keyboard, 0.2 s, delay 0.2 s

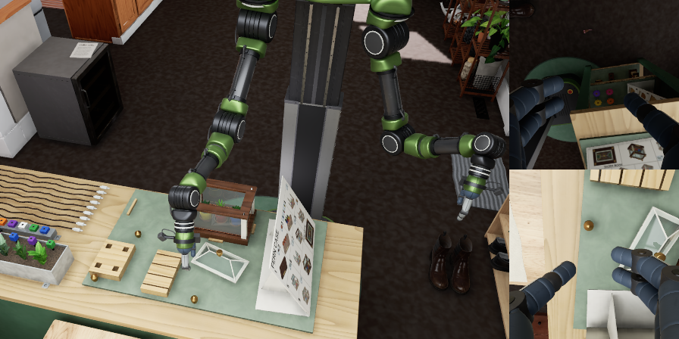R -200 1230 859, 0 100 1, 1 -1 100, 35, tips 0 -27 145, 12 25 147, -12 25 146. L 704 1127 998, 0 100 0, -44 0 -90, 59, tips 0 39 145, 12 -38 147, -12 -38 147. Base. Camera 2301, 1 69 72, 100 -1 0

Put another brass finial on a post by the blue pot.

R> x1
